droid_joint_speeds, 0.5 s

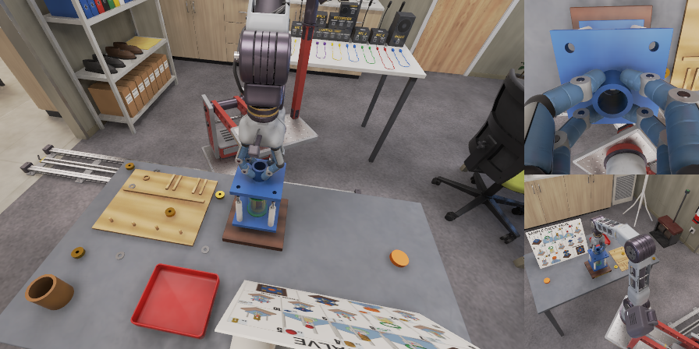R joints 29 8 106 0 67 96, 714 -221 1022, -1 0 -100, -57 -82 0, 13, tips 19 -13 145, 18 16 146, -18 14 145, -18 -13 146. Torso joints 291. Base. Camera 1062 -397 1422, -60 31 -73, 43 90 4

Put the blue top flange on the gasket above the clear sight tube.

[0.00, 0.03, 0.00, 0.00, -0.03, 0.00, 1.00, 0.000, 0.000, 0.000, 0.000, 0.000, 0.000, 0.000, 0.000, 0.000, 0.000, 0.000, 0.000, 0.000, 0.000, 0.000, 0.000]
